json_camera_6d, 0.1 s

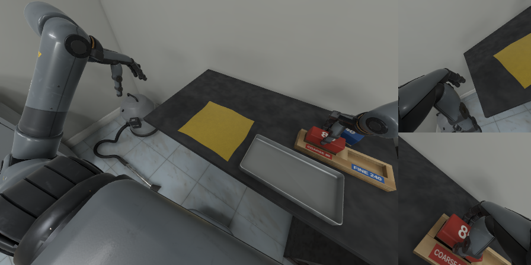R 486 11 510, 0 61 80, 57 -65 50, 49, tips 18 11 124, 26 76 125, 6 76 125, -15 76 121. L -253 -180 496, 0 61 79, -44 71 -55, 96, tips 17 13 122, 29 -106 123, 6 -107 125, -18 -107 121. Base. Camera 479, 0 -61 -79
{"right": {"position": [0.486, 0.011, 0.510], "rotation": [-0.819, -0.455, 0.348, 0.573, -0.653, 0.495], "gripper": 0.049, "thumb": [0.018, 0.011, 0.124], "index": [0.026, 0.076, 0.125], "middle": [0.006, 0.076, 0.125], "ring": [-0.015, 0.076, 0.121]}, "left": {"position": [-0.253, -0.180, 0.496], "rotation": [0.899, 0.347, -0.267, -0.438, 0.713, -0.548], "gripper": 0.096, "thumb": [0.017, 0.013, 0.122], "index": [0.029, -0.106, 0.123], "middle": [0.006, -0.107, 0.125], "ring": [-0.018, -0.107, 0.121]}, "base": [0.000, 0.000, 0.000]}

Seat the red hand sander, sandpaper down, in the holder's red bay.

{"right": {"position": [0.486, 0.014, 0.514], "rotation": [-0.819, -0.455, 0.348, 0.573, -0.653, 0.495], "gripper": 0.034, "thumb": [0.020, 0.050, 0.114], "index": [0.024, 0.053, 0.119], "middle": [0.006, 0.062, 0.121], "ring": [-0.015, 0.071, 0.120]}, "left": {"position": [-0.253, -0.180, 0.496], "rotation": [0.899, 0.347, -0.268, -0.438, 0.713, -0.548], "gripper": 0.096, "thumb": [0.017, 0.013, 0.122], "index": [0.029, -0.106, 0.123], "middle": [0.006, -0.107, 0.125], "ring": [-0.018, -0.107, 0.121]}, "base": [0.000, 0.000, 0.000]}
